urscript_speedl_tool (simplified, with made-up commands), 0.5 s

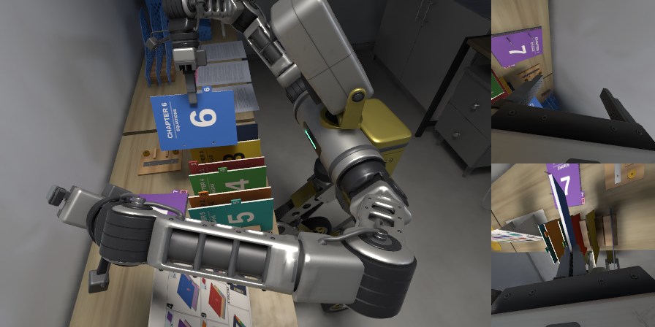R -155 410 610, 1 92 -38, -8 38 92, 3. L -290 398 280, -67 49 55, -63 -77 -9, 110. Base. Camera 728, -4 74 68, 100 5 0

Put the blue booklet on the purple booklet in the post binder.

right: speedl(in_tool([0.114, -0.021, 0.066, 0.68, 0.03, 0.06]), a=5)
right: rq_move(255)
left: speedl(in_tool([0.000, 0.000, 0.000, 0.00, 0.00, 0.00]), a=5)
left: rq_move(0)
set_base([0.000, 0.000, 0.000])
